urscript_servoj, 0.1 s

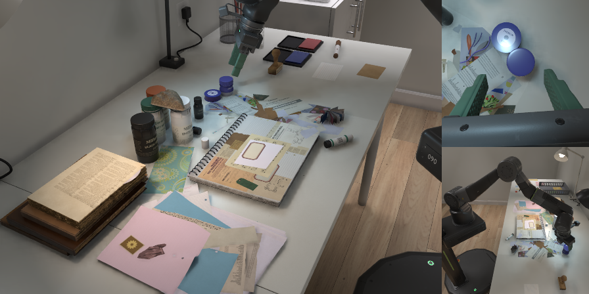R joints 60 67 47 21 53 -59, 428 -632 834, 37 -7 -93, -20 -98 0, 69. Torso joints 465. Camera 796 518 1385, -22 -79 -57, -96 29 -3
servoj([1.0452, 1.1722, 0.8234, 0.3604, 0.9192, -1.0324])
rq_move(94)
set_torso([0.465])

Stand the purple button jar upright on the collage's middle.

servoj([1.0406, 1.2127, 0.7980, 0.3673, 0.8995, -1.0334])
